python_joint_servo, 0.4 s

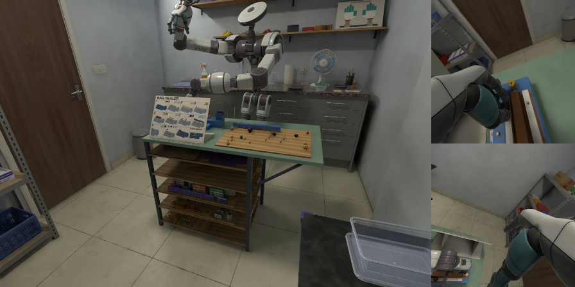R joints 113 47 -57 104 -104 106 -131, 650 -220 1494, 0 0 -100, 100 0 0, 119, tips 21 -14 152, 30 130 154, 6 130 155. L joints 80 16 -84 84 59 -57 17, 700 -168 912, -5 9 -99, -60 79 11, 13, tips 22 -43 153, 34 -79 154, 8 -74 154. Torso joints 544. Base. Camera 1834 1043 1395, -70 -58 -41, -63 78 -4
right.servo_j([1.975, 0.827, -0.994, 1.814, -1.821, 1.855, -2.280])
right.gripper.move(0.119)
right.move_thumb(0.021, -0.014, 0.152)
right.move_index(0.030, 0.130, 0.154)
right.move_middle(0.006, 0.130, 0.155)
left.servo_j([1.398, 0.279, -1.474, 1.465, 1.033, -1.001, 0.302])
left.gripper.move(0.013)
left.move_thumb(0.022, -0.043, 0.153)
left.move_index(0.034, -0.079, 0.154)
left.move_middle(0.008, -0.074, 0.154)
torso.move(0.544)
base.move(0.000, 0.000, 0.000)

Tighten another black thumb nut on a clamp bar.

left.servo_j([1.399, 0.280, -1.474, 1.468, 1.029, -1.004, 0.308])
left.gripper.move(0.000)
left.move_thumb(0.018, -0.072, 0.141)
left.move_index(0.032, -0.064, 0.150)
left.move_middle(0.008, -0.065, 0.149)
